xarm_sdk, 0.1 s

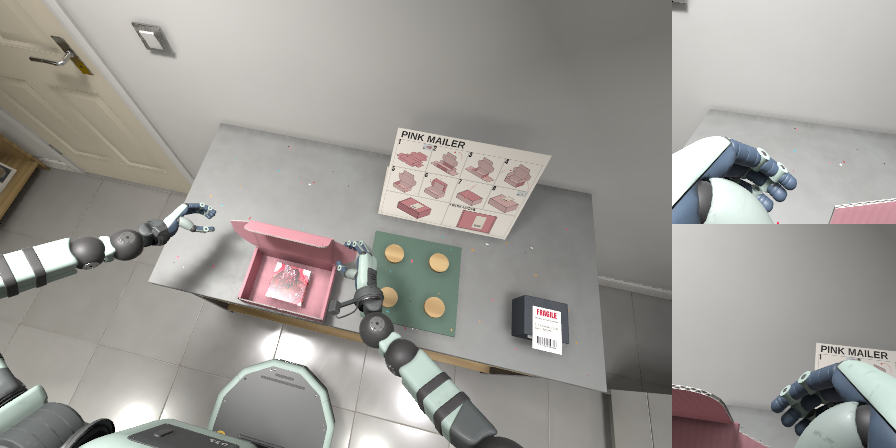R 543 -165 1051, 41 68 -61, 91 -25 33, 36, tips 13 15 104, 18 64 105, 3 63 105, -11 65 102. L 560 202 1018, 24 -79 -57, -92 -37 13, 37, tips 12 -14 105, 17 -63 105, 4 -64 105, -11 -64 102. Base. Camera 301 -204 1819, 38 10 -92, 24 -97 0
right.set_servo_cartesian([543.5, -165.2, 1051.4, 151.2, -46.0, 95.9])
right.set_gripper_position(379)
right.move_thumb(13.2, 15.0, 104.4)
right.move_index(17.9, 64.0, 105.2)
right.move_middle(3.0, 63.2, 105.5)
right.move_ring(-10.8, 64.5, 102.2)
left.set_servo_cartesian([560.3, 202.2, 1018.5, 166.9, -54.3, -57.2])
left.set_gripper_position(385)
left.move_thumb(12.5, -14.5, 104.6)
left.move_index(17.2, -63.4, 105.1)
left.move_middle(3.6, -63.9, 105.4)
left.move_ring(-10.6, -64.3, 102.0)
base.move(0.0, 0.0, 0.0)

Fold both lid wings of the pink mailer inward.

right.set_servo_cartesian([548.2, -186.2, 1041.7, 162.8, -50.3, 85.2])
right.set_gripper_position(383)
right.move_thumb(13.0, 15.2, 104.4)
right.move_index(18.0, 64.1, 105.2)
right.move_middle(3.0, 63.3, 105.5)
right.move_ring(-10.8, 64.6, 102.2)
left.set_servo_cartesian([560.6, 202.4, 1018.2, 166.8, -54.3, -57.2])
left.set_gripper_position(387)
left.move_thumb(12.5, -15.3, 104.9)
left.move_index(17.2, -62.5, 105.4)
left.move_middle(2.9, -63.4, 105.2)
left.move_ring(-10.6, -64.5, 101.9)
